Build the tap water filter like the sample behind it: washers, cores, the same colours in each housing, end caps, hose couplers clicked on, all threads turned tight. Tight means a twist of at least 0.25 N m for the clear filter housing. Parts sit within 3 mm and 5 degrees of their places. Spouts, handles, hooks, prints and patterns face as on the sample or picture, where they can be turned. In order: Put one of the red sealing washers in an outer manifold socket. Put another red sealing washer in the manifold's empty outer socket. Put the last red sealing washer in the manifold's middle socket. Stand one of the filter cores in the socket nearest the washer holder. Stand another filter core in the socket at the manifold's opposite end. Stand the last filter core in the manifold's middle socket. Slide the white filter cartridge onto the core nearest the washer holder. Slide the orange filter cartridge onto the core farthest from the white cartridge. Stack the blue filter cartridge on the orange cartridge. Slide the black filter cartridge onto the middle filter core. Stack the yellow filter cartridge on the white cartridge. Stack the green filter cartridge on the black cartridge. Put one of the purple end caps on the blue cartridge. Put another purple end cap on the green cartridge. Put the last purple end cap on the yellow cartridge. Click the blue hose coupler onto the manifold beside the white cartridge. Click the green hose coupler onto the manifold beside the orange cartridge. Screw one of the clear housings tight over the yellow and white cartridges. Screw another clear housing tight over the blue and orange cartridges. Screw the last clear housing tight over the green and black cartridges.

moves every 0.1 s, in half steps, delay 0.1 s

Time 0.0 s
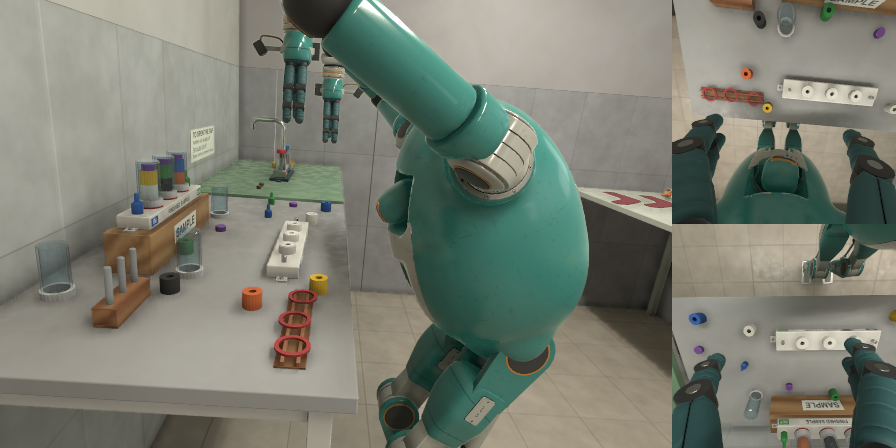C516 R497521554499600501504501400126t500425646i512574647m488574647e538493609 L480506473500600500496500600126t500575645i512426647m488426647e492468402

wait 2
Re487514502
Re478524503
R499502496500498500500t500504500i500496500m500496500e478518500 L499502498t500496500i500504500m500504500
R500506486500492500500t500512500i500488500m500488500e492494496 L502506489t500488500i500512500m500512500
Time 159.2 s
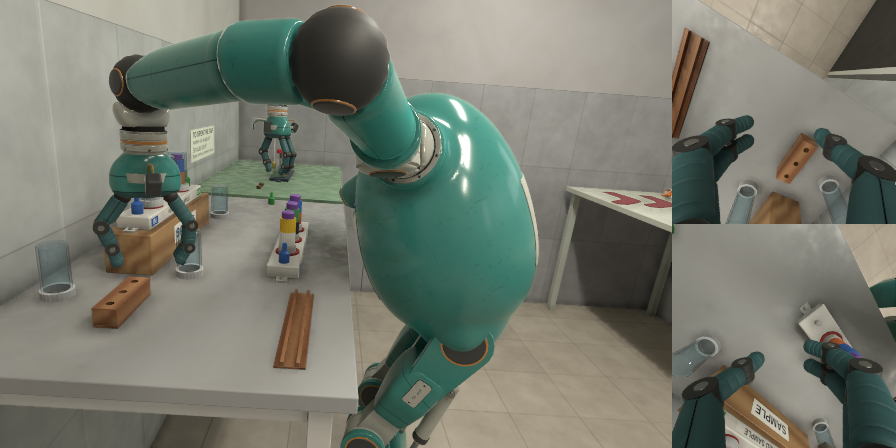C516 R458549570501600496581497441043t500470645i512529647m488529646e513506618 L436556399499600500411500455066t500542646i512459647m488459646e500490360

R483530603502500503500
R481530604502500503500
R481532604e524502510
R483534603503500501500
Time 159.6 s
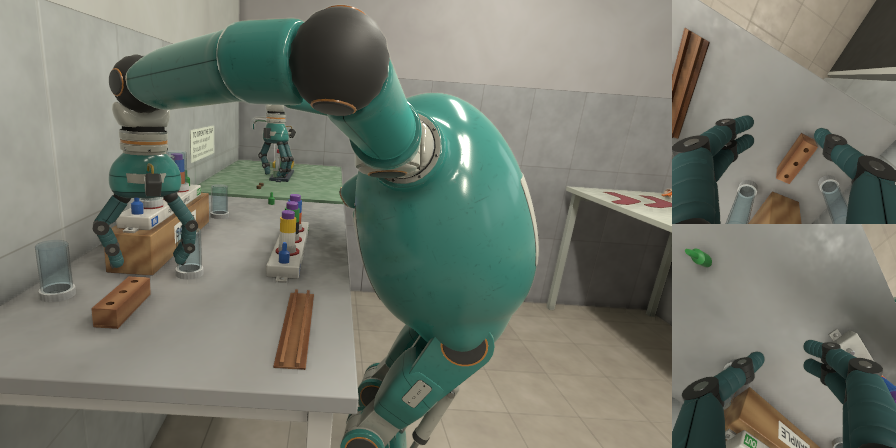C516 R454555592500600497581498441043t500470645i512529647m488529646e522508623 L436556399499600500411499455066t500542646i512459647m488459646e500490360

R483534600
R482536599
R483540600
R484542598504500502500
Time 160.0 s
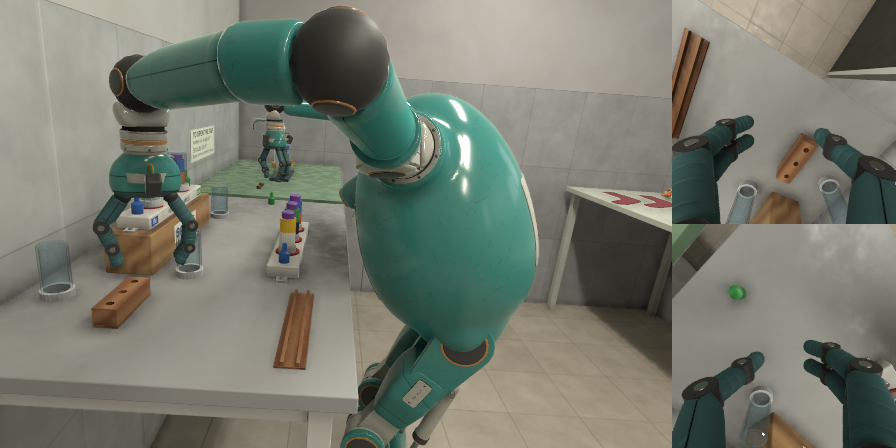C516 R451561611500600498581498441043t500470645i512529647m488529646e524510624 L436556399499600500411499455066t500542646i512459647m488459646e500490360

R484544590
R485544578
R489540556
R493530533
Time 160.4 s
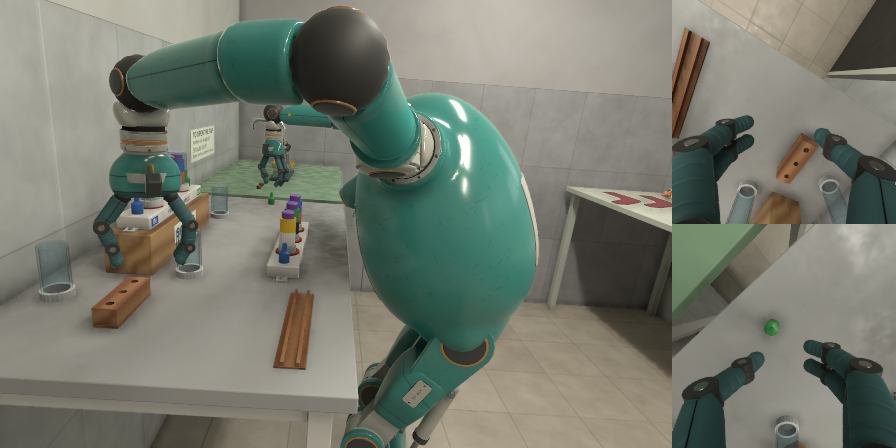C516 R447572634500600499581499441043t500470645i512529647m488529646e520514622 L436556399499600500411499455066t500542646i512459647m488459646e500490360

R497516514
R499506503
hold
hold
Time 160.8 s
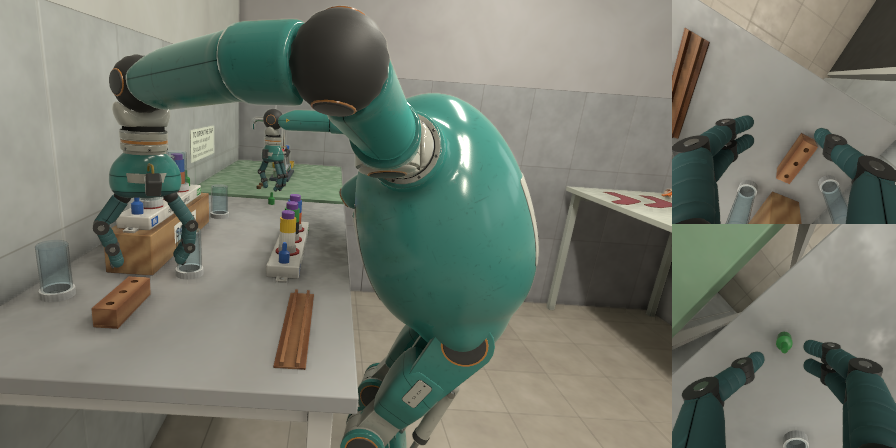C516 R446576638499600499581500441043t500470645i512529647m488529646e519516622 L436556399499600500411499455066t500542646i512459647m488459646e500490360

R498516501t500504500i500495500m500496500
R498534501501500502500t500505500i500494500m500495500
R500546500t500505500i500494500
R500546500t500505500i500494500m500495500
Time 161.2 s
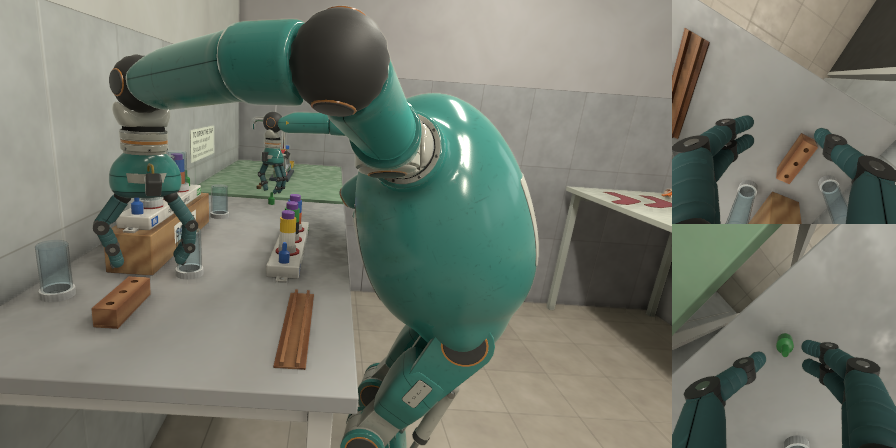C516 R446578638499600499581500441039t500471645i512527647m488528646e519518622 L436556399499600500411499455066t500542646i512459647m488459646e500490360

R500534500t500505500i500494500m500495500
R500520500t500505500i500494500
Rt500505500i500494500m500495500
Rt500505500i500494500m500496500
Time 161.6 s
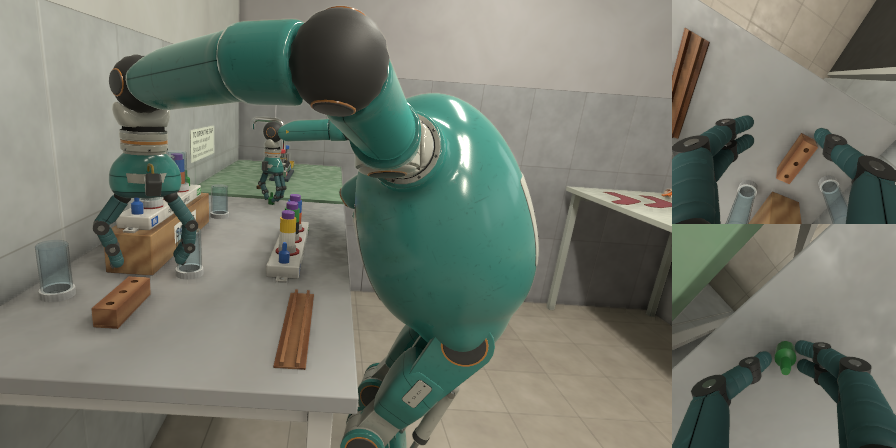C516 R445587638499600500581501441025t500478645i512519647m488521646e518521621 L436556399499600500411500455066t500542646i512459647m488459646e500490360

Rt500505500i500494500m500495500
Rt500499500i500499499m500495500
Rt500499500m500495500
Rt500502499i500497499m500500499
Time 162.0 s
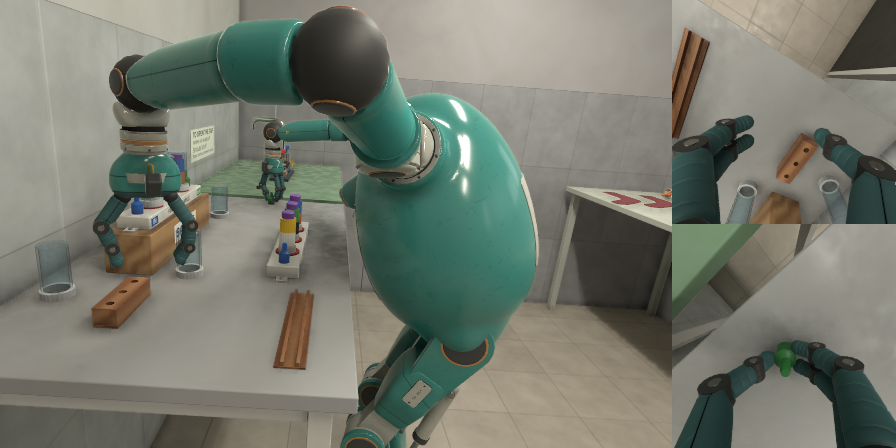C516 R445587638499600500581501441017t500482646i512516648m488517646e518521621 L436556399499600500411499455066t500542646i512459647m488459646e500490360

Rt500519493i500486495m500491496
R500498500t500530485i500477490m500482491
R501488497t500529484i500476489m500479491
R502476492t500527485
